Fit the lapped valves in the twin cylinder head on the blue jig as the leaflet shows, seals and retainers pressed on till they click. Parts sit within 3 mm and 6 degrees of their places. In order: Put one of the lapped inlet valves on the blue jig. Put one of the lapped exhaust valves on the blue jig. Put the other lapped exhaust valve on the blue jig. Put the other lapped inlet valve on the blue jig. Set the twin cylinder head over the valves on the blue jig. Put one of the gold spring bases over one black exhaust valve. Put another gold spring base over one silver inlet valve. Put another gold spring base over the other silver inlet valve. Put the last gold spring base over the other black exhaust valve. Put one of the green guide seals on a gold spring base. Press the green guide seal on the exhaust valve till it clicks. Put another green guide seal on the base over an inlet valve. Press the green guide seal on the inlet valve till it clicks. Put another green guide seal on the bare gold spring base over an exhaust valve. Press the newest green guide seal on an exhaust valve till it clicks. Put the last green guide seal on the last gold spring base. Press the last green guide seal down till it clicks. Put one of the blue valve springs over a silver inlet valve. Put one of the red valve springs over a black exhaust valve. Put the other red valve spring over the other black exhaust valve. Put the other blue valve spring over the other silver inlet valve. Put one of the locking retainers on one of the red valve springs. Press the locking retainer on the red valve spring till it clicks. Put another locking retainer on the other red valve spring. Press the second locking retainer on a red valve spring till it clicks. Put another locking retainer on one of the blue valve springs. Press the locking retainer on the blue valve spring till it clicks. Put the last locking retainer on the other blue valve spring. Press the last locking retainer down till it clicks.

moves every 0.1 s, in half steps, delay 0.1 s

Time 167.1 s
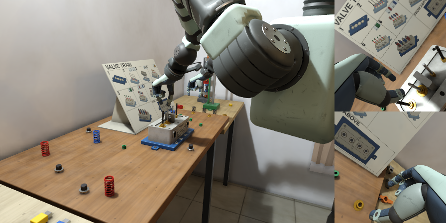C516 R535565552497600495424501565033t513507604i513569605m505536562r492534556e603489493 L495549457504600508580501440010t512477604i513445605m506464560r492466553e500454391

R500550496497504504500t500503500i500495500 L411456438493498503500
R500528496t500502500i500496500 L413458437495498504500
Ri500497500 L416458438495500504500e465498421
Rt501513498i502486497m500500499r500500499 L426466446495500503500
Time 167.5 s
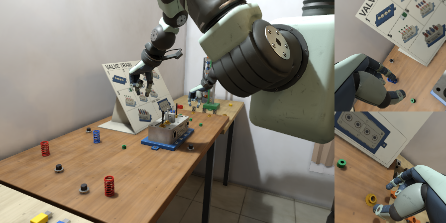C516 R535577552494600493426501567021t512515605i513561606m505536562r492534556e602496494 L474538443501600503581501441013t512479604i513443606m505464562r492467555e491448369

R500496496t500501500i500499500m500501500r500501500 L440474457495498503500
Rt500501500 L464484475
Rm500500501
hold
